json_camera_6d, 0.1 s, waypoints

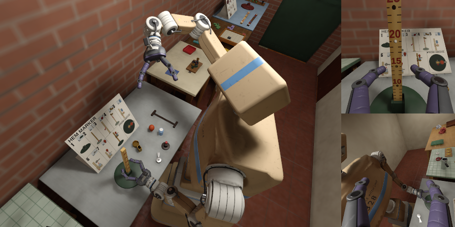R -53 -122 661, 9 97 -23, -95 16 28, 126, tips 0 -74 146, 0 74 147. L -242 295 982, -83 -49 26, 55 -64 54, 56, tips 0 37 146, 0 -36 147. Base. Camera 1121, 11 -60 -79
{"right": {"position": [-0.053, -0.122, 0.661], "rotation": [-0.311, -0.194, -0.930, -0.946, 0.155, 0.284], "gripper": 0.126, "thumb": [0.000, -0.074, 0.146], "index": [0.000, 0.074, 0.147]}, "left": {"position": [-0.242, 0.295, 0.982], "rotation": [0.096, -0.595, -0.798, 0.547, -0.639, 0.541], "gripper": 0.056, "thumb": [0.000, 0.037, 0.146], "index": [0.000, -0.036, 0.147]}, "base": [0.000, 0.000, 0.000]}

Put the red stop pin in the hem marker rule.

{"right": {"position": [-0.054, -0.122, 0.660], "rotation": [-0.311, -0.194, -0.931, -0.946, 0.155, 0.284], "gripper": 0.126, "thumb": [0.000, -0.074, 0.146], "index": [0.000, 0.074, 0.147]}, "left": {"position": [-0.227, 0.304, 0.977], "rotation": [0.101, -0.596, -0.796, 0.545, -0.636, 0.546], "gripper": 0.057, "thumb": [0.000, 0.037, 0.146], "index": [0.000, -0.037, 0.147]}, "base": [0.000, 0.000, 0.000]}
